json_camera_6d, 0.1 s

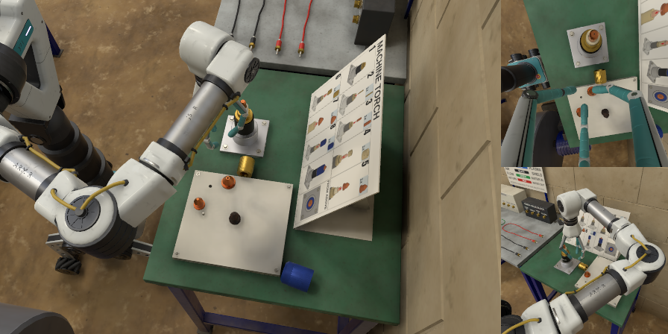R -71 -75 1080, 3 48 88, 63 67 -39, 36, tips 0 -24 199, 21 12 199, -21 12 199. Camera 1912, -2 -48 -88
{"arm": {"position": [-0.071, -0.075, 1.080], "rotation": [0.776, -0.565, 0.282, 0.630, 0.671, -0.390], "gripper": 0.036, "thumb": [0.000, -0.024, 0.199], "index": [0.021, 0.012, 0.199], "middle": [-0.021, 0.012, 0.199]}}

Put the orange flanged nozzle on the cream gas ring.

{"arm": {"position": [-0.104, -0.004, 1.083], "rotation": [0.869, -0.442, 0.222, 0.494, 0.755, -0.432], "gripper": 0.036, "thumb": [0.000, -0.024, 0.200], "index": [0.021, 0.012, 0.199], "middle": [-0.021, 0.012, 0.199]}}
